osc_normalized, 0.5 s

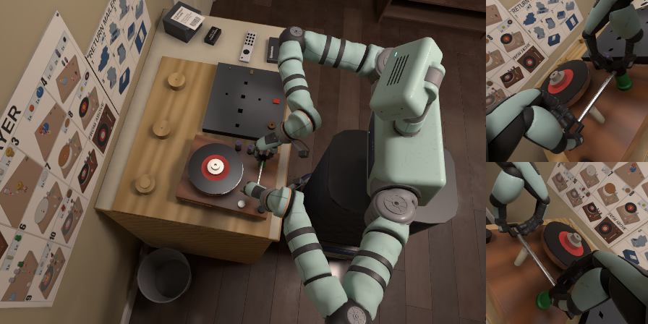R 447 63 119, -1 10 -99, 98 19 1, 15, tips 13 23 104, 20 51 106, 6 51 105. L 456 189 114, -4 -13 -99, -94 33 0, 19, tips 13 -22 105, 17 -55 105, 3 -52 105. Base. Camera 488 503 1095, 2 -39 -92, -99 -15 4

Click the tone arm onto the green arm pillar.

[0.000, 0.000, 0.000, 0.000, 0.000, 0.000, 0.24, -0.003, -0.087, 0.013, 0.006, 0.085, 0.010, 0.000, 0.072, 0.009, 0.002, -0.001, 0.000, 0.000, 0.000, 0.000, 0.91, 0.000, 0.000, 0.000, 0.000, 0.000, 0.000, 0.000, 0.000, 0.000, 0.000, 0.000, 0.000]
